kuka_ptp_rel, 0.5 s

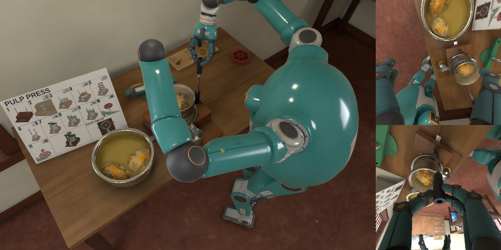R joints 100 63 -53 111 113 -83 -105, 412 -61 336, -3 41 -91, -100 0 3, 14, tips 0 -16 145, 12 15 147, -12 14 147. L joints 121 79 -77 103 -65 102 9, 440 247 377, 0 0 -100, 71 -70 0, 126, tips 0 88 137, 12 -87 139, -12 -87 139. Torso joints 453. Base. Camera 142 725 1104, 21 -52 -83, -92 -40 2

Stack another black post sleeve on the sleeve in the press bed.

R: PTP_REL {A1 -1.19, A2 -0.07, A3 -0.35, A4 0.77, A5 -1.10, A6 0.91, A7 -0.02}
R: GRIP(0.0)
